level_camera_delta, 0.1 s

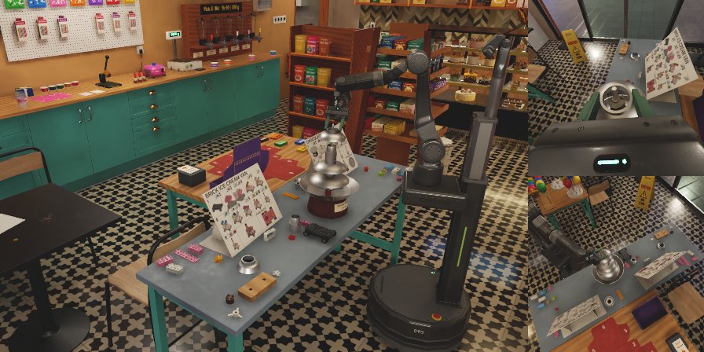R 332 653 2020, -31 57 -76, -93 0 38, 57. Base. Camera 1093, 0 41 91, 100 0 0

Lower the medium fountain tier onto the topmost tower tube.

R501534500500500500490 B500500500
